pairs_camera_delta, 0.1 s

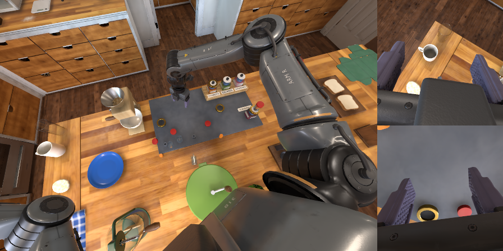R -47 -142 752, 1 36 93, 85 49 -20, 74. L -698 48 265, -45 -25 86, 77 -59 23, 94. Base. Head -39 69. Camera 1687, 0 -36 -93

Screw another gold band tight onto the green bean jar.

R: position x=-34 y=+25 z=-2 rotation rx=+0.0 ry=-9.7 rz=-23.6 | L: position x=+0 y=+0 z=+0 | base forward=+0 left=+0 turn_left=+0.0
